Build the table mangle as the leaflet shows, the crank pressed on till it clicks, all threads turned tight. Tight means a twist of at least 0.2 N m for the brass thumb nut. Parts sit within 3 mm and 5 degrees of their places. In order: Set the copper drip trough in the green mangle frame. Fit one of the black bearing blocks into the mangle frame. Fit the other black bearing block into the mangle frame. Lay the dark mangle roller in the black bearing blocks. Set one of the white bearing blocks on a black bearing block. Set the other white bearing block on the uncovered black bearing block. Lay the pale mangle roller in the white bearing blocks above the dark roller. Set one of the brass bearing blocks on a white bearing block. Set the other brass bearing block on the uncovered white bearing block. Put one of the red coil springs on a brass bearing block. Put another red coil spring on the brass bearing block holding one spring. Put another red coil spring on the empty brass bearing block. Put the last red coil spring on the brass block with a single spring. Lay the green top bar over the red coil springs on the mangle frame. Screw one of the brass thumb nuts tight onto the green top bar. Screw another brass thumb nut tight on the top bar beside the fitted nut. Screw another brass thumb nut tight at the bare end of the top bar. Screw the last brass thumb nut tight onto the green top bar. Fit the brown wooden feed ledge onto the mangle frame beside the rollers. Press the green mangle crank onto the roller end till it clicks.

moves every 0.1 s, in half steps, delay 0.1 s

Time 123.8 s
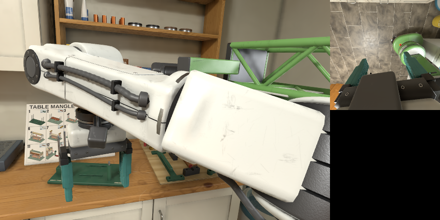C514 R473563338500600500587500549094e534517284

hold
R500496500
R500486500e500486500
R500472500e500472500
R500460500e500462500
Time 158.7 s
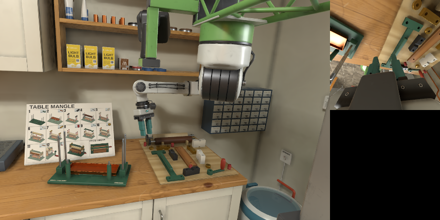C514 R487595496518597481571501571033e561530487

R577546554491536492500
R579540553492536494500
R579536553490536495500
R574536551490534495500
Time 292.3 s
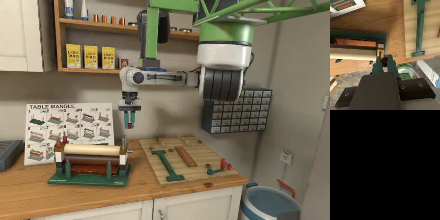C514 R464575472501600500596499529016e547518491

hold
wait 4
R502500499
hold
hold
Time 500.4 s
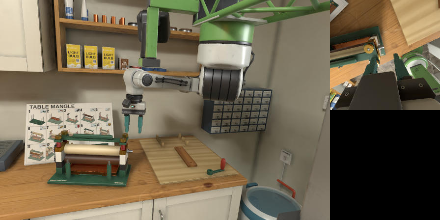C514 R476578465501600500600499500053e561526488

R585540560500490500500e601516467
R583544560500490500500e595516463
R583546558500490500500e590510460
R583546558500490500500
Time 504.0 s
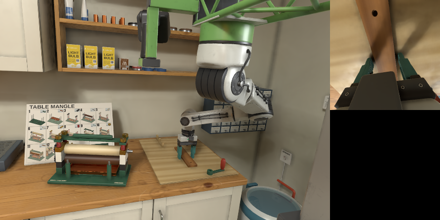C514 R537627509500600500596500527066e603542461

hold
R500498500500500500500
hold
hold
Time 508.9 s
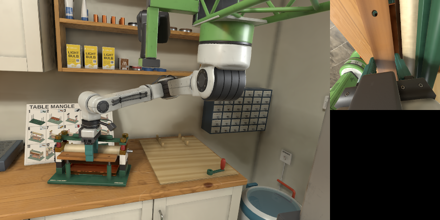C514 R432601444500600500497500600049e508529483

R500510500499500498500
R500518500
R500520500
R500514500
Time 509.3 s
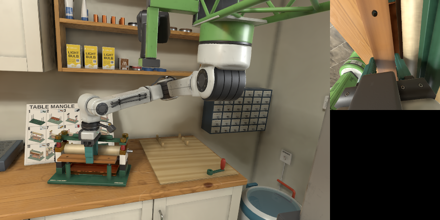C514 R432604444501600500497500600049e507531482

hold
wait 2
R502500499
R500504500
R500508500
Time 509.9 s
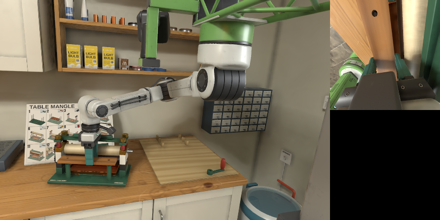C514 R432605444501600500497500600049e507532482

R500510500
R500510500
R500510500502500499510
R500506500502500499506
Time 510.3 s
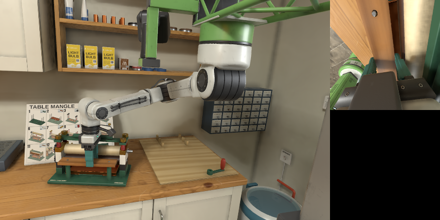C514 R432607444501600500497500600049e507533482

R500500500500500500500
hold
hold
hold
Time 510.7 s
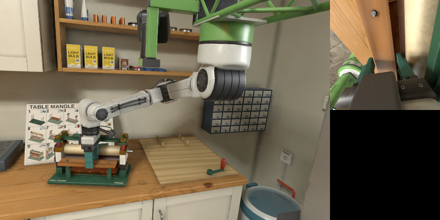C514 R432608444501600500497500600055e507533482

hold
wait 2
R500488500
R502474499
R502448499e500466508
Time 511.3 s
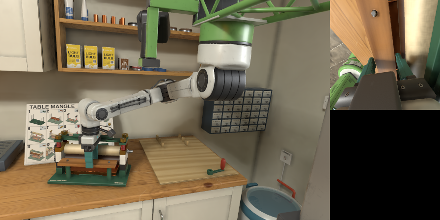C514 R432606444501600500497500600055e507532482

R500426500
R500406500
R505398503
R516408512499504498500e519446513
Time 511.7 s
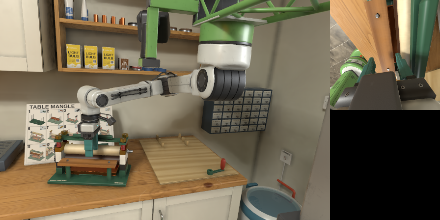C514 R432590445501600500497500600055e508522484

R532430524499510498500e534454517
R556458539499516498500e556470520
R574482551499520496500e580488524
R586496557500522494500e592494522
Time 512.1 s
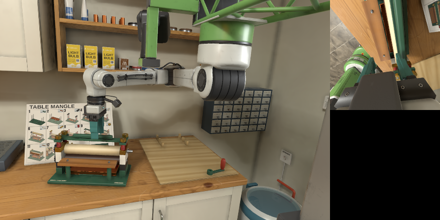C514 R441577451502600500506500600055e520515489

R593504557500524494500e600496518
R599510556498526494500e606502512
R600510553499526496487e608500505
R602514546499524496500e610504498
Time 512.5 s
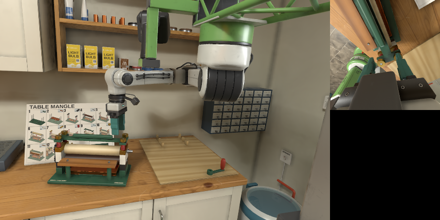C514 R461578463505600498524500597055e542515491

R603520542498526494500e608506492
R603526537498526494500e604508485
R604528531498526494500
R604532525498526494500
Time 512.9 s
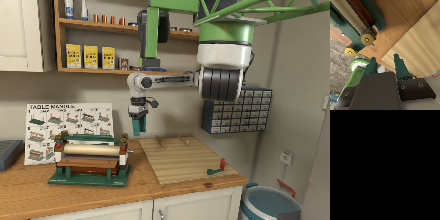C514 R483583472508600496542500591042e566517488

R605536520498524494500
R607536513499524496500
R607536509497526497500e599510449
R606536505497526497500e594504444
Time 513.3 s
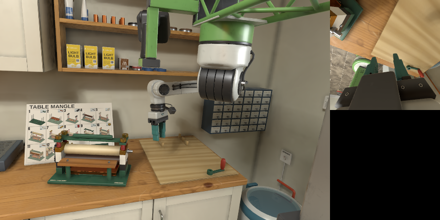C514 R506590475510599493558500582042e588520479

R606536505496524495500
R607536501496524495500
R606534497497524497500
R606534491497524497500
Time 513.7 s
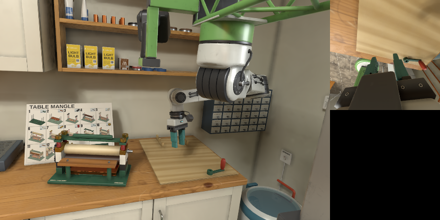C514 R528598476511599488572501569042e606522464

R607534486497524497500
R604534485497524497500e563494420
R599532482497522497500
R586526482499520496500
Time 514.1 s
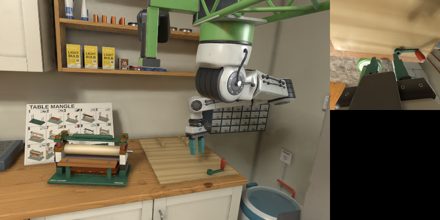C514 R551606473510598484583501556042e621522447

R566522484499516498500
R539512490
hold
hold
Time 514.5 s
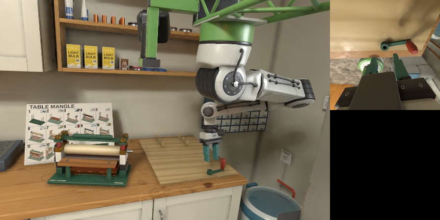C514 R562609471510598482588500548042e625522438

hold
hold
R500506500
R500514500
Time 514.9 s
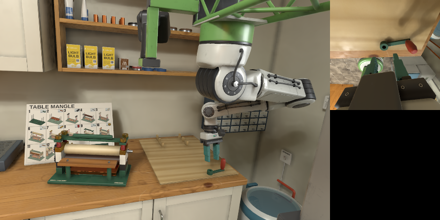C514 R563610471510598482588500548042e625522438

R498528501
R498540501498500499500
R500548500
R500548500500500500500
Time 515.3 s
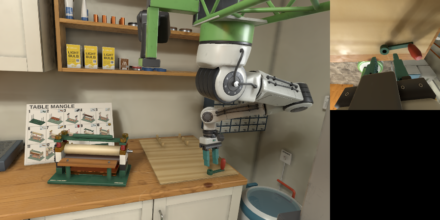C514 R562618471510598481588500548042e624527440

R501540498
R499530498
hold
R500504500
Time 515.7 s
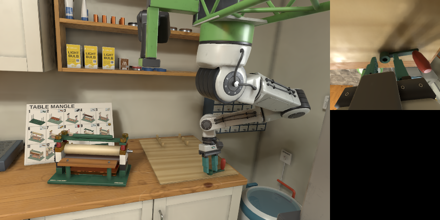C514 R562624471510598481588500548042e623532439

R500500500
R500500500500500500473
hold
hold
hold
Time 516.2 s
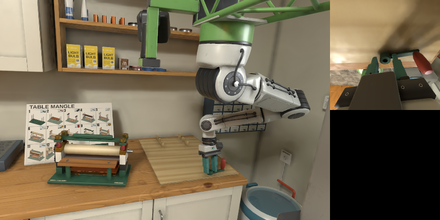C514 R562624471510598481588500548029e623532439

hold
hold
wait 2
R500488500
R498478501
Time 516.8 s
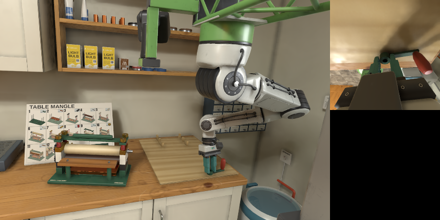C514 R562624471510598481588500548027e623532439

R490466501499502504500
R480460502497504509500
R466460506493506517500e503482503
R450466507491506526500
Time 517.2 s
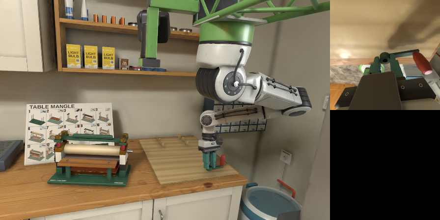C514 R559617471505598479589505546027e624528439

R440474508488508531500
R433482508487510533500
R429484507489510533500
R426484504490510535500
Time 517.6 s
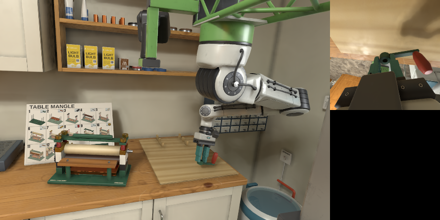C514 R546612473481594472587529539027e622533439

R427484501490510535500
R427484499490510535500
R426482497490510535500
R427482495490510535500e486544490
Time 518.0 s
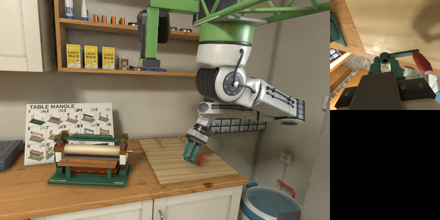C514 R530609473456584467579553530027e620543438

R427482493490510535500e486546488
R428482491492510534500e482554482
R428484489492510534500e481558479
R431484486492510536500e478558475
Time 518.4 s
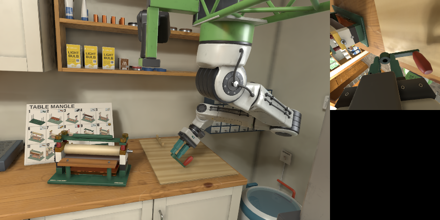C514 R515605471434567466565574520027e616554435

R432486483492510536500
R434486483492510536500
R436488482492510536500
R438492481492510534500
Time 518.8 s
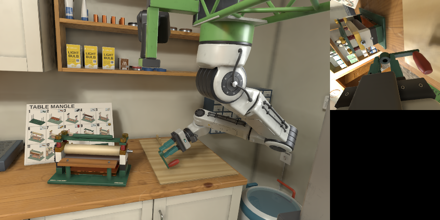C514 R500602468417545468544589511027e610567427

R440492481492510534500
R442492482492508536500
R447492483494508535500
R450492482495508533500
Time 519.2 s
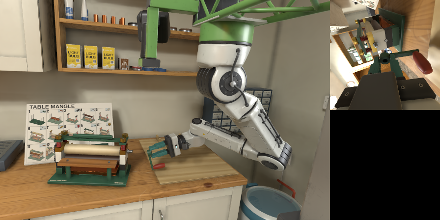C514 R487601464406520472520598504027e601580419

R460494487496508526500
R470494490496506520500
R481496493497504511500
R491498497500502506500
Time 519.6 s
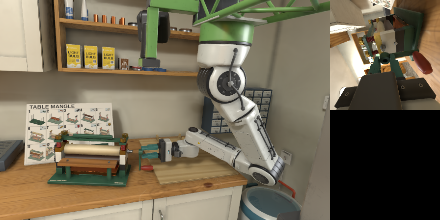C514 R479600462403502476502600500027e594587413

hold
hold
hold
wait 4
R498500499
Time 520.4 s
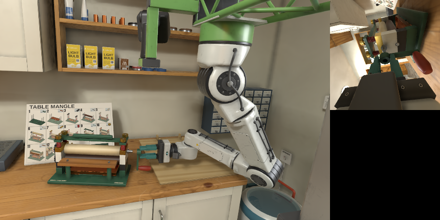C514 R479600461403500477500600500027e594587413

R494498500
R485498500
R479498500
R477498499
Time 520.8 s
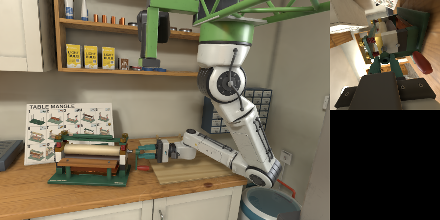C514 R476600461403500477500600500027e592588414

R479498498
R481500500
R483500499
R485498498
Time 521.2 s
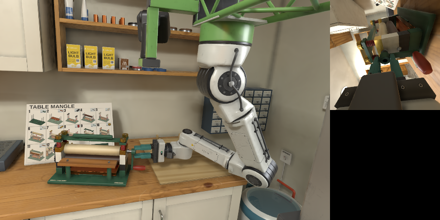C514 R472600461403500477500600500027e590589415

R487498500
hold
R498500501
hold
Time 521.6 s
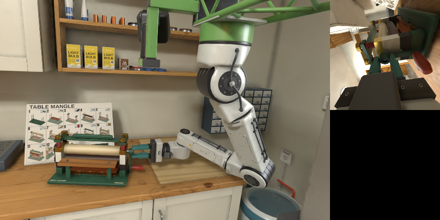C514 R470600461403500477500600500027e589589416

hold
R496498499
R493498498
R487498500
R483500499
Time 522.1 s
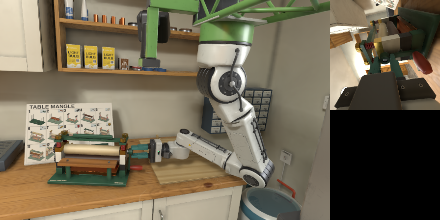C514 R469600461403500477500600500027e588590417

R483500499
R479500498
hold
hold
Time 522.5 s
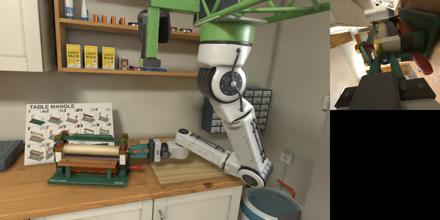C514 R468600462403500477500600500027e588590417

R491500499
R499500498
R505500496
R508500498
hold
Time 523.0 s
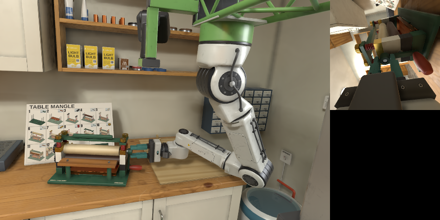C514 R468600461403500477500600500027e588590416

hold
hold
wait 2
R502500499500498500511
hold
